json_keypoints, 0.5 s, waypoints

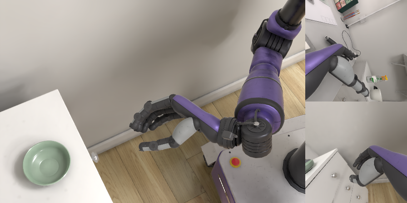R 685 -138 56, 90 3 -44, 3 -100 1, 45, tips 27 46 218, 37 117 219, 7 117 219, -22 118 213, -48 122 191. L 595 701 226, 71 -69 12, -68 -63 37, 168, tips 26 18 216, 37 -182 218, 7 -183 219, -22 -184 213, -49 -181 180. Camera 852 359 1199, -18 -46 -87, -96 29 4
{"right": {"points": [577.5, -141.5, 108.7, 684.0, -106.0, 55.4, 686.2, -170.6, 56.0], "thumb": [26.5, 46.5, 217.5], "index": [37.0, 117.3, 219.1], "middle": [7.1, 117.4, 219.3], "ring": [-22.2, 118.0, 212.9], "little": [-47.7, 121.7, 190.9]}, "left": {"points": [509.5, 784.2, 211.5, 531.0, 641.6, 260.8, 658.9, 760.9, 191.8], "thumb": [26.2, 18.5, 216.2], "index": [36.9, -182.3, 218.3], "middle": [7.0, -182.9, 219.3], "ring": [-22.0, -184.0, 212.7], "little": [-49.1, -180.7, 180.0]}}

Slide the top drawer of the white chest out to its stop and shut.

{"right": {"points": [632.1, -153.5, 93.8, 743.0, -101.1, 73.7, 743.7, -155.9, 39.1], "thumb": [26.6, 46.2, 217.6], "index": [37.0, 116.5, 219.7], "middle": [7.2, 117.2, 219.2], "ring": [-22.3, 118.3, 212.9], "little": [-47.6, 122.2, 190.9]}, "left": {"points": [509.5, 784.3, 211.3, 530.9, 641.7, 260.8, 658.9, 760.9, 191.8]}}
